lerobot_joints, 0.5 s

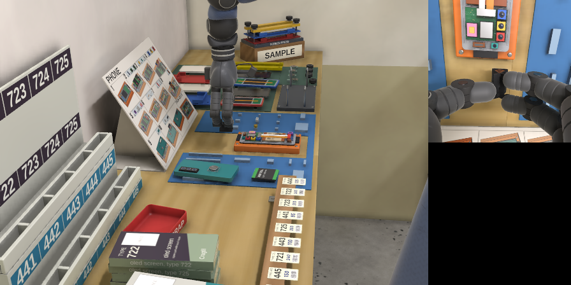R joints 116 31 -126 90 -69 24 22, 850 -242 68, -3 3 -100, -56 83 4, 6, tips 0 -16 158, 15 13 160, -15 13 159. Torso joints 550. Camera -144 774 657, 65 -64 -41, -71 -70 -4
{"j1.pos": 116.2, "j2.pos": 31.4, "j3.pos": -125.5, "j4.pos": 90.1, "j5.pos": -68.7, "j6.pos": 24.1, "j7.pos": 21.6, "grip.pos": 4, "thumb_x.pos": 0.0, "thumb_y.pos": -15.8, "thumb_z.pos": 157.7, "index_x.pos": 15.2, "index_y.pos": 13.0, "index_z.pos": 159.6, "middle_x.pos": -15.2, "middle_y.pos": 13.2, "middle_z.pos": 159.5, "t1.pos": 549.8}

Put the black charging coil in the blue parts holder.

{"j1.pos": 112.2, "j2.pos": 27.0, "j3.pos": -125.4, "j4.pos": 84.4, "j5.pos": -66.2, "j6.pos": 23.6, "j7.pos": 21.6, "grip.pos": 4, "thumb_x.pos": 0.0, "thumb_y.pos": -16.3, "thumb_z.pos": 158.0, "index_x.pos": 15.2, "index_y.pos": 12.6, "index_z.pos": 158.7, "middle_x.pos": -15.2, "middle_y.pos": 12.5, "middle_z.pos": 158.7, "t1.pos": 548.2}
